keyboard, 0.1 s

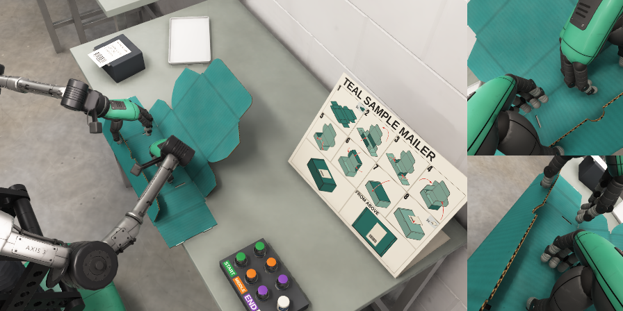R -200 1110 804, 1 100 1, -49 0 87, 52, tips 15 13 125, 21 81 125, 4 80 125, -12 81 122, -27 83 109. L -287 1057 885, 2 100 1, -91 2 -41, 65, tips 14 -8 124, 21 -88 126, 4 -88 126, -13 -88 121, -27 -90 109. Base. Camera 1947, -1 79 61, 100 1 0

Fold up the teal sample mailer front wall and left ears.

R> x15 index 0 -1 -1 L> a12 f1 s8 i1 e1 l2 x3 thumb 0 1 0
